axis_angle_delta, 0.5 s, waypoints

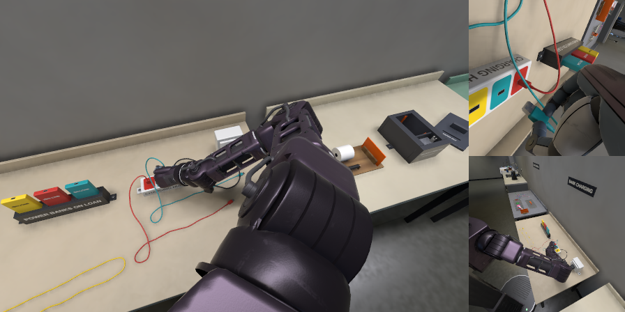R 474 -311 111, 71 -51 -49, 50 85 -17, 4, tips 18 26 91, 15 46 94, 5 38 52, -9 36 47, -18 36 42. Base. Head -61 53. Camera 86 -69 718, 29 -53 -80, -88 -48 0

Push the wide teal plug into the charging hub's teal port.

position: 2.8 1.3 -1.0; rotation: 0.04 -0.84 -0.54 10.0; gripper: 0.0; thumb: 0.0 2.1 -1.1; index: 0.6 -2.4 -2.1; middle: 0.0 0.0 -0.1; ring: 0.0 0.0 -0.1; little: 0.0 0.0 0.0
head: 0.1 0.0
